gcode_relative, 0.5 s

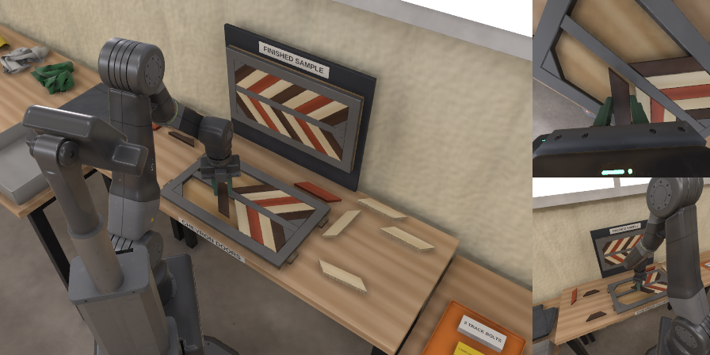R 322 -251 75, 0 0 -100, -11 -99 0, 30. Base. Camera -690 -170 1124, 70 -15 -70, -21 -98 -1

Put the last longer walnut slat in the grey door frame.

G91 G1 X-15.6 Y-13.3 Z-22.0 A0.0 B-0.2 C1.7 S20.1
